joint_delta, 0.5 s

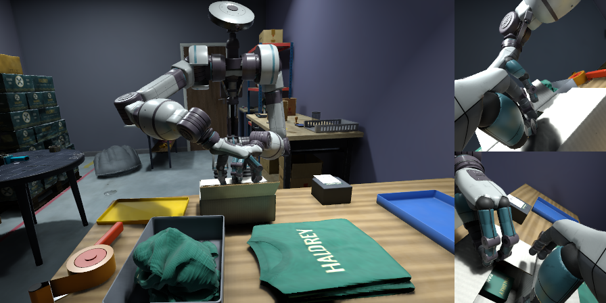R joints 69 38 -71 85 104 -62 -56, 673 -68 153, -6 11 -99, 1 99 11, 89, tips 21 7 154, 30 115 155, 6 118 154. L joints 7 10 -26 118 7 -37 2, 583 -57 129, 54 -31 -79, -69 38 -62, 0, tips 24 -55 148, 30 -71 153, 6 -72 153. Torso joints 561. Base. Camera 1473 -172 473, -96 8 -26, 9 100 -3

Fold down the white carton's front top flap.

R524397591181703329372487t500503500i500490500m500491500 L499502500498502504500521t495522507i500495502m500497502 B500500500
